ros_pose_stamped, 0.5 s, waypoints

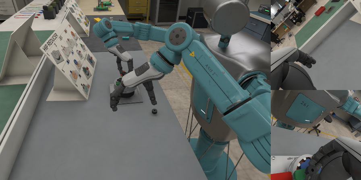R 529 -120 959, 0 0 -100, -73 69 0, 16, tips 15 31 124, 23 62 125, 6 61 125. L 541 232 1061, 1 0 -100, -100 0 -1, 96, tips 15 12 123, 21 -106 124, 4 -106 125. Base. Camera 620 642 1409, -16 -80 -58, -99 17 3
right_pose: {position: {x: 0.5286, y: -0.1198, z: 0.9587}, orientation: {x: -0.397, y: 0.918, z: 0.000, w: 0.002}}
right_gripper: {position: 0.0160}
right_thumb: {thumb_x: 0.0149, thumb_y: 0.0306, thumb_z: 0.1244}
right_index: {index_x: 0.0235, index_y: 0.0621, index_z: 0.1253}
right_middle: {middle_x: 0.0063, middle_y: 0.0611, middle_z: 0.1250}
left_pose: {position: {x: 0.5406, y: 0.2324, z: 1.0608}, orientation: {x: -0.708, y: 0.707, z: -0.003, w: 0.002}}
left_gripper: {position: 0.0960}
left_thumb: {thumb_x: 0.0152, thumb_y: 0.0120, thumb_z: 0.1231}
left_index: {index_x: 0.0212, index_y: -0.1057, index_z: 0.1242}
left_middle: {middle_x: 0.0041, middle_y: -0.1062, middle_z: 0.1253}
base: {forward: 0.0000, left: 0.0000, turn_left: 0.000}

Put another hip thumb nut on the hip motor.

right_pose: {position: {x: 0.5284, y: -0.1203, z: 0.9516}, orientation: {x: -0.396, y: 0.918, z: -0.001, w: 0.002}}
right_gripper: {position: 0.0012}
right_thumb: {thumb_x: 0.0153, thumb_y: 0.0373, thumb_z: 0.1229}
right_index: {index_x: 0.0236, index_y: 0.0588, index_z: 0.1241}
right_middle: {middle_x: 0.0062, middle_y: 0.0586, middle_z: 0.1239}
left_pose: {position: {x: 0.5403, y: 0.2323, z: 1.0609}, orientation: {x: -0.708, y: 0.707, z: -0.003, w: 0.002}}
base: {forward: -0.0001, left: 0.0000, turn_left: 0.000}
